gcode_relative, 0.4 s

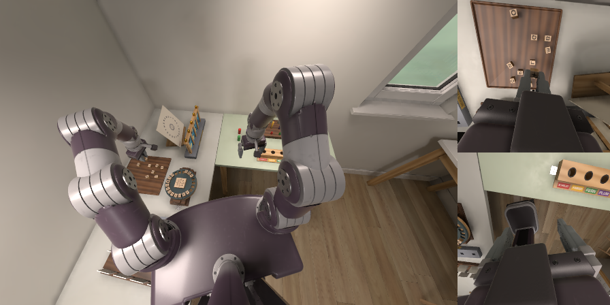R 358 -208 1008, 0 0 -100, 0 -100 0, 94. L 508 342 924, 9 16 -98, 90 -44 0, 16. Base. Camera 9 -15 1649, 50 -12 -86, -23 -97 0

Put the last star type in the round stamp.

T1 G91 G1 X0.1 Y-0.4 Z-0.1
T2 G91 G1 X-56.4 Y-87.3 Z2.6 A-0.2 B-0.3 C22.6 S0.0
